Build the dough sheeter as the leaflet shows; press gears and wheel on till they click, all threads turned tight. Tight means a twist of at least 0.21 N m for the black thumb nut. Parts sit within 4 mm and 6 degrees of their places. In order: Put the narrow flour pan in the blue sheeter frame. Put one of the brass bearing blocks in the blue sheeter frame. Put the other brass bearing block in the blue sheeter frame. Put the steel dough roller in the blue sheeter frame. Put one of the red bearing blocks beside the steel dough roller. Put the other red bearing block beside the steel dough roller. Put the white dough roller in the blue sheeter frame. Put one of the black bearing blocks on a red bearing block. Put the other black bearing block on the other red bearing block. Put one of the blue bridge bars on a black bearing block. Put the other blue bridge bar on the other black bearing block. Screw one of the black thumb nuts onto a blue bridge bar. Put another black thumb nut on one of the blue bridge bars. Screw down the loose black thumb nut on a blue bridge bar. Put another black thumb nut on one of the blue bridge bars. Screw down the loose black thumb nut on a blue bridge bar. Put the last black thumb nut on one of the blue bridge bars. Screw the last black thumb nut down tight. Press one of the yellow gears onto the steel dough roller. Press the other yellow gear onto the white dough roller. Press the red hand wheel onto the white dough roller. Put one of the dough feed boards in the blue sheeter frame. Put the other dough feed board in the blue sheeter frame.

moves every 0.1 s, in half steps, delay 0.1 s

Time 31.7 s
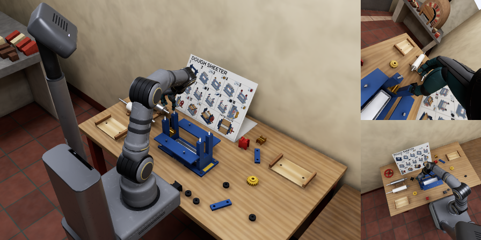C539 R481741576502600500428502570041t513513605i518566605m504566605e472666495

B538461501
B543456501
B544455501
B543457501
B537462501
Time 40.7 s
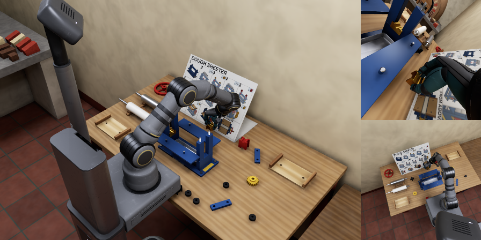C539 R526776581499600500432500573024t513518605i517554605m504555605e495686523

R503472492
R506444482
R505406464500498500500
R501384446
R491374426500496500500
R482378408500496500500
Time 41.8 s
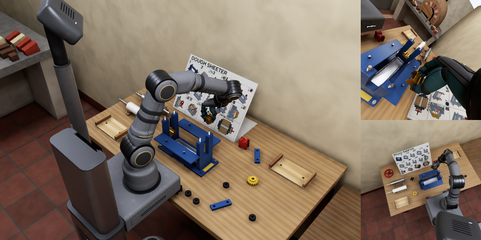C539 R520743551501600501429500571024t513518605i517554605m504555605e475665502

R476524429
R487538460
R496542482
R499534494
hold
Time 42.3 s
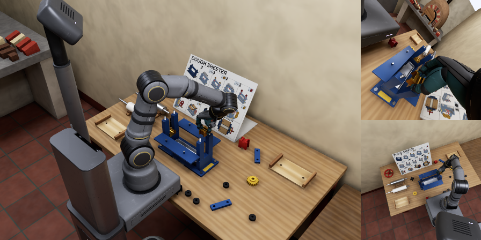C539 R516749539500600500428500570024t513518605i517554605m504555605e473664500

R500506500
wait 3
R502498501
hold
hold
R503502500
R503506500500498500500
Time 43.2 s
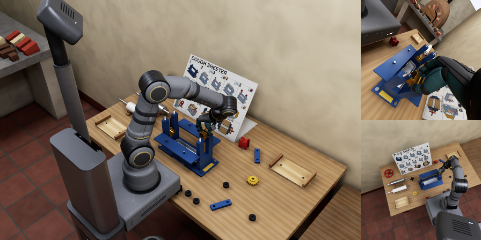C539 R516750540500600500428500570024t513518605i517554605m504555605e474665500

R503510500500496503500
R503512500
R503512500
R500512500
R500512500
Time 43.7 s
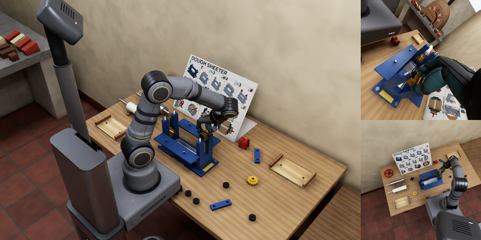C539 R516753539499600500427499569024t513518605i517554605m504555605e476665501

hold
hold
hold
hold
R500520500
R500542500
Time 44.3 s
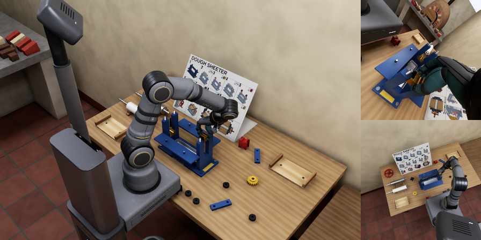C539 R516754539499600500427499568024t513518605i517554605m504555605e477666501

R502562501
R503570500
R502570501
R500566500
R500554500
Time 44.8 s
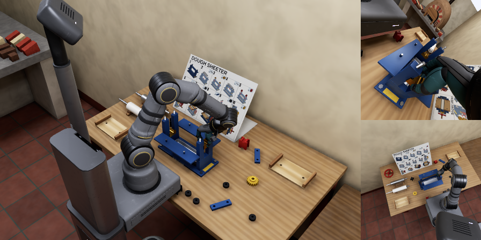C539 R516767539498600500427499568024t513518605i517554605m504555605e484670504

R500540500
R502524501
hold
Rt500517496i500489496
hold
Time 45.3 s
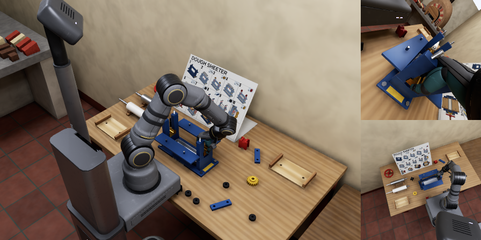C539 R516774539498600500427499568024t513518605i517554605m504555605e487672506

hold
Rt500509499i500494499m500497499
R503494500t501500500i499500500m500499500
R503472500t500499500i500501500m500501500
R503442500t500499500i500502500m500502500
R500408500t500499500i500502500m500503500
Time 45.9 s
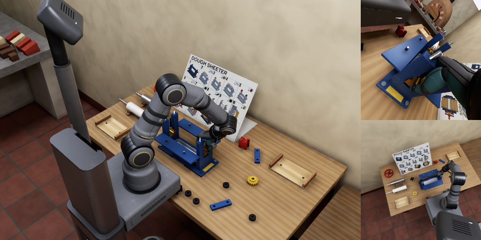C539 R517770539499600500427499568027t513517605i518556605m504556606e485670505

R499388502i500505500m500505500
R497386508500504500500t500494500i500509500m500509500
R494396521500508500500t499489500i500514500m500513500
R485414556500518500500i500513500m500512500
R475430592500526500500t500494500
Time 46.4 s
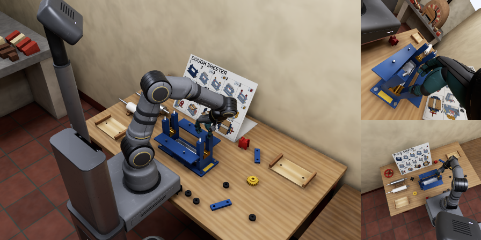C539 R516748543499600500430499572049t513508605i518569606m504569606e473664500

R466448625501536498500
R462466642503542500500i500501500
R462482649503548500500
R461496654504552498500
R459508653504556498500
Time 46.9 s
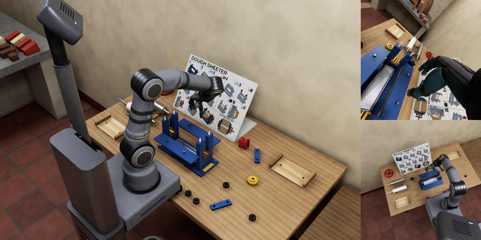C539 R508741571500600500454500589054t513506605i518573606m504572606e468663503

R458518651504560498500
R455528649506562499500
R451536646507564498500
R445546642507566498500
R440554638507566498500
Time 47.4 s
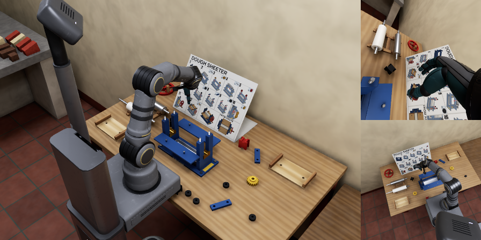C539 R498747601502600502497498600054t513506605i518573606m504572606e468666513

R432560632506564499500
R425566629506562499500e400556622
R416568620507560498500
R411568613506558495500
R404566603506554495500
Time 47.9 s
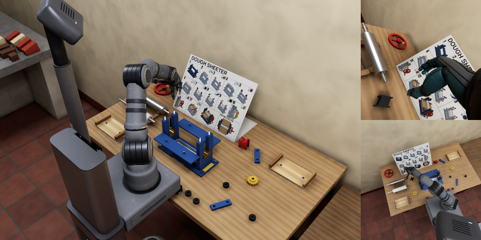C539 R482761628502600503541496591054t513506605i518573606m504572606e449678536

R399568597506550495500
R395566586508544496500
R396564574505538496500
R408554555504528498500
R427546540503520500500
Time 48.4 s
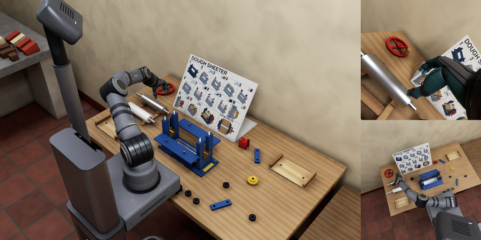C539 R461774645506600505567492574054t513506605i518573606m504572606e427705548

R452536524503512500500
R476530512
R492522504
hold
hold
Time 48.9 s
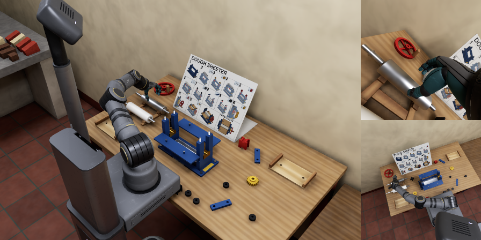C539 R454780648506600506571491570054t513506605i518573606m504572606e426714550

R503500500
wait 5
R502498497
hold
hold
hold
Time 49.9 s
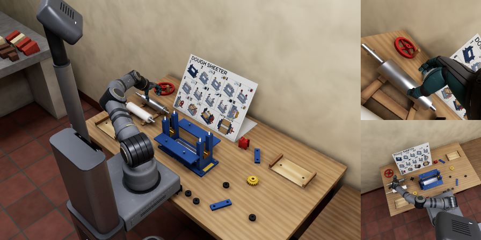C539 R455780648506600506570491570054t513506605i518573606m504572606e426714550

R503520500
R504540498
R504556498
R501556498t500501500i500498500m500497500
R500538500t500503500i500496500m500495500
Ri500496500m500495500
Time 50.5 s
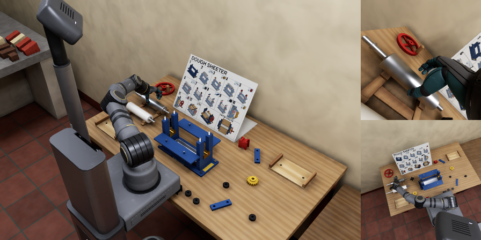C539 R455789648506600506571491570053t513506605i518572606m504571606e426719551

Ri500496500m500494500
Rt500503500i500495500m500494500
Ri500495500m500494500
Rt500503500i500495500m500494500
Rt499499500i500494500m500499500
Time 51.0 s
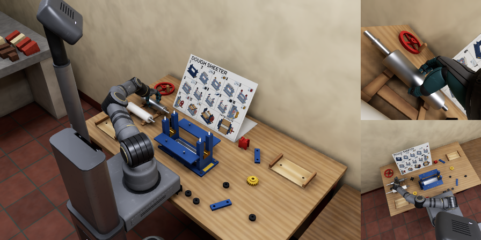C539 R455790648506600506570491570043t513509605i518565606m504564606e426720551

R502500497i500494500m500500499
Rt500504499i500496499m500496498
Rt501518497i500489497m500492497
Rt502530493i499482494m500488496
Rt502532491i499479493m500487496
Rt502532491i499478493m500485496
hold
R501490498
R501476498
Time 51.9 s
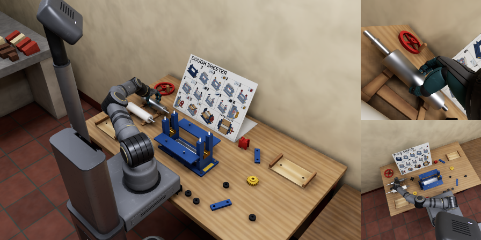C539 R455790648506600506570491570038t513512604i518561605m503562605e426719551

R501454498500498500500
R501430496502494501500
R505418481500486500500t503533490i499479494m501486496
R509426462497472500500t502514495i500490498m500491499
R513430437496456499500t501509497i500491498m500493499
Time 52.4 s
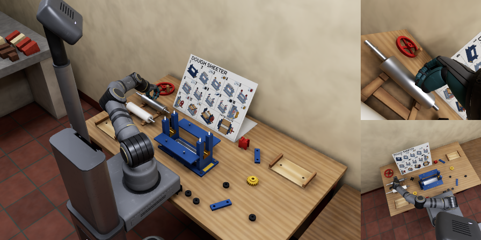C539 R455780647506600506567491574000t514537598i517544601m504547601e425708548

R512440418493446500500t499488506i501509504m500505504
R508460433496456499500t499492506i500504504m500502504
Rt500494504i500503503m500501503
Rt500502502i500497501m500497501
Rt500505500i500494500m500495500
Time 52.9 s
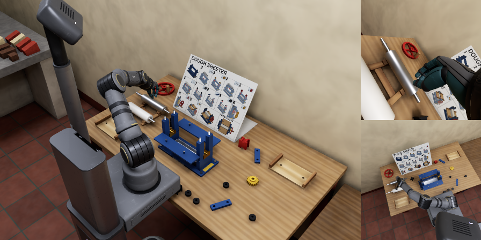C539 R457770635505600506544493590005t513529604i518548606m503546605e430689540

R503498500t500505500i500494500
R501498498500500500500t500505499m500499499
Rt501514495i499490496m500495498
R501500498t503524488i498483491m501492495
Rt503523489i498484492m501492496
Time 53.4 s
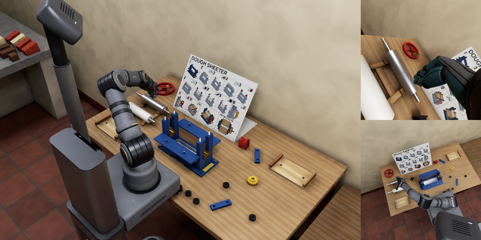C539 R456770635505600505544493590000t512536604i518542605m503542605e430689540

Rt503513495i498491496m500496498
Rt501503499i500497499m499499500
Rt501499500i501500500m499501501
R502498507500502500500t501495500i502504501m499505501
R502498514502508501500t500482501i501517502m499517502
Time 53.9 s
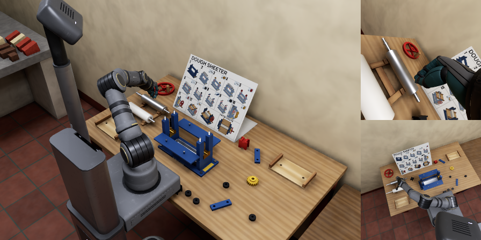C539 R456770635505600505544493590000t512536604i518543606m504542605e430689540

R500508533502522501500t500472501i502527501m499526502
R498522552503540502500t500472501i500527500m500525500
R496534562504548501500i499518498m500518498
R494538561504546501500t500491499
R494538544504532501500i499502499
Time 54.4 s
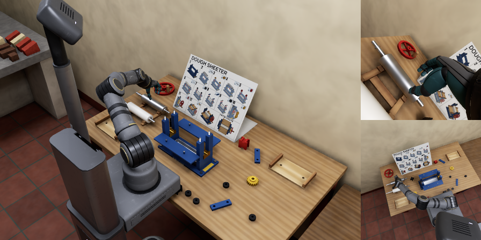C539 R456774644505600505562492578052t512507605i518572606m503571606e425705547

R499534524503518500500t501500500m501501500
R500526510
hold
hold
hold
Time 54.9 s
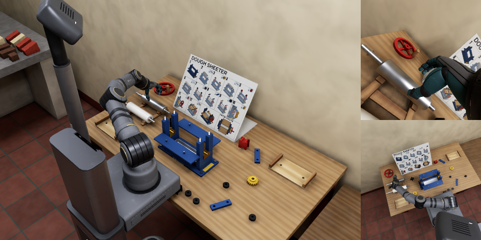C539 R455780648506600506570491570055t513506605i518573606m504573605e426713550

R500524500500502500500
R500546500
R502564501
R502560501t500502500i500498500m500497500
R500542500t500504500i500496500m500495500
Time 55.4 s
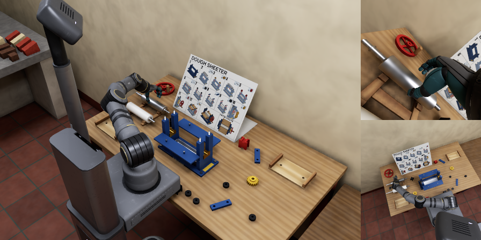C539 R455787649506600506571491570055t513506605i518573606m504573605e427719551

R499520502t500504500m500495500
R500504500t500504500i500496500m500495500
R503500500t500504500i500495500m500495500
Rt500504500i500495500m500495500
Rt500499500i500495500m500495500
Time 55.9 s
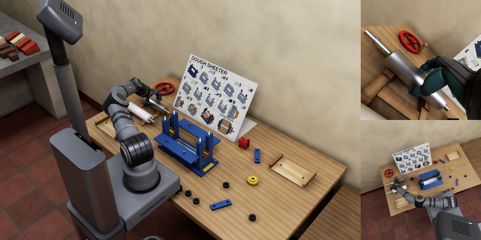C539 R455791649506600506571491570043t513510605i518567606m504565605e427721552

Ri500494500m500495500
Ri500494500m500500499
R502498497t500501500i500499500m500499500
Rt500515498i500493498m500496498
Rt502527495i499486496m500491498
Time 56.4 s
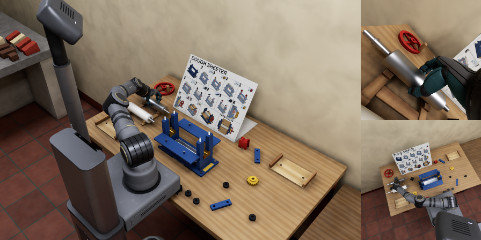C539 R455791649506600506571491570042t513509605i518563606m504563605e427720552

Rt502534490i499479493m500488496
Rt502532491
Rt503533490i499478493m500487496
R501488498
R501472498
R501450498500496500500
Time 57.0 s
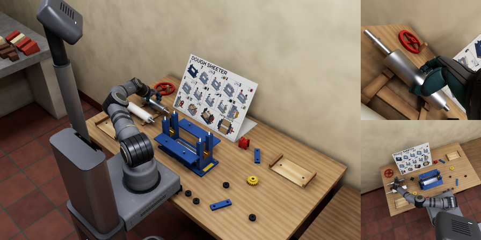C539 R455791649506600506571491570037t513512605i517562605m503562605e427720552

R504424498500492500500
R509402484500480500500
R521394466497464500500
R529400442496448499500
R534416423493438500500t500533490
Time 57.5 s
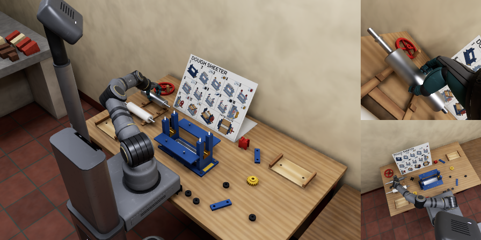C539 R457776646505600506561492579037t514512605i516562605m503562605e428701547

R531432413493432500500
R525442411494430501500
R520446415494428501500
R516448417494428501500
R514446422494428501500
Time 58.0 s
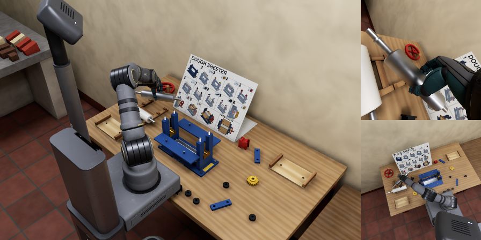C539 R463765628503600503517496598037t513512605i516562605m503562605e451675533

R513448424496428502500
R513448427496428502500
R513452427498428503500
R512452428498426503500
R510454427498426503500
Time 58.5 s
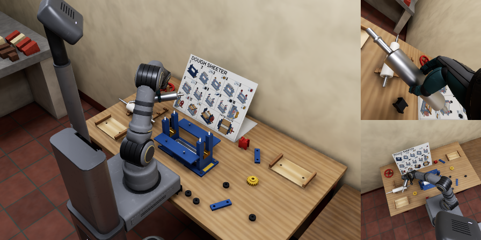C539 R465756612503600502466499594037t513512605i516562605m503562605e471669519

R510456427496426505500
R512458428496428505500
R512458428495428506500
R514460428496428505500
R514460428496428505500
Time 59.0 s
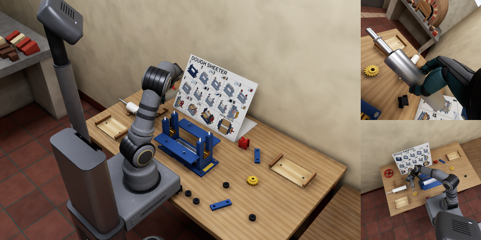C539 R467749597501600500423500564037t513512605i516562605m503562605e475668513

R517460428498428506500
R519460426497428508500
R523462424497428508500
R527464425495428506500t500533490i501478494
R533464424498428506500
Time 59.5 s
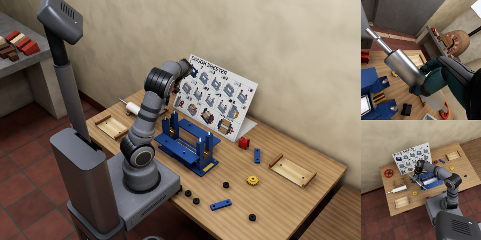C539 R471743582498600499402498518037t513512605i516562605m503562605e478668511

R538468423498428506500
R549472422498428506500
R561478423498428506500
R573486427497430508500t505533490i498479493m500486495
R584498436498432509500
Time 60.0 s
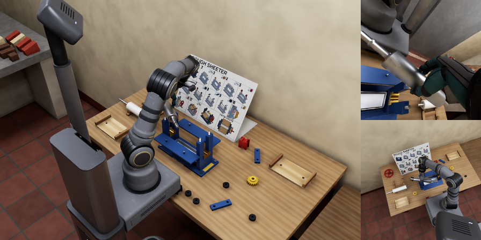C539 R480738566496600497406495466037t509512604i519561606m504563605e480669510

R588510447500438507500
R585522461501446506500
R572528474499458504500
R552532484498472503500
R530532493499484502500
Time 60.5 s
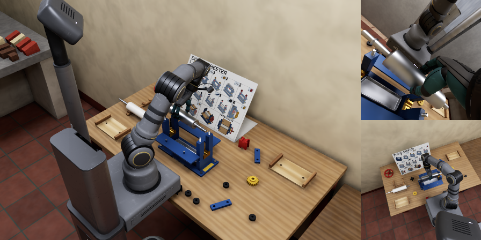C539 R496743557494600495427492432037t511512604i517561606m503562605e488674512

R512526497
R504514498t505533490
R501504498
hold
hold
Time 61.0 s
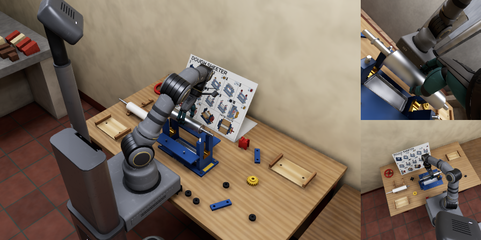C539 R499748557494600494430491429037t513512605i517561606m503562605e490676513

hold
hold
hold
R498492499
hold
hold
R498494499
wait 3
R501514498502498501500
R501536496503498502500
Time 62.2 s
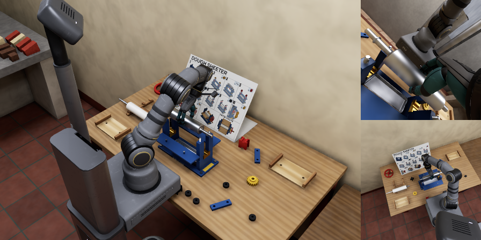C539 R498748557494600494430491429037t513512605i517561606m503562605e490676513

R501558496
R502566497502498501500
R501570498t501534490
R501570498
R501570498
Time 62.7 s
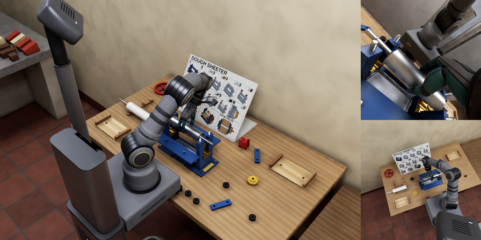C539 R498762557492600495431491428037t513512605i517561606m503561605e495681516

R500566500
R500552500
R498536499
R500522497
R501514498
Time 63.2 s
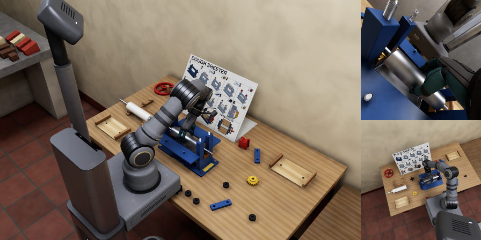C539 R498775557492600495431491428037t512512605i517561606m503562605e498686519

R501506498
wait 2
R501500498t502526494i500484496m500490497
R500498500t500509499i500494499m500497499
Rt500499500i500501500m500501500
R500496500t500499500
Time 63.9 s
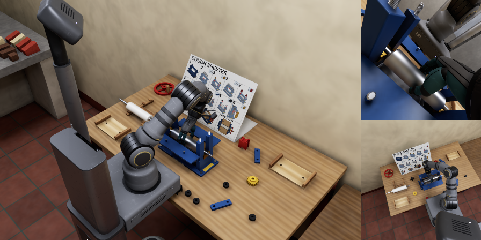C539 R498776557492600495431491428039t512511605i517562606m503562605e499687519

R501474498t500499500i500502500m500502500
R501450498t500499500i500502500m500502500
R501434498t500498500i500503500m500504500
R504438501500504500500t500499500m500502500
R521456506498516499500t500502500
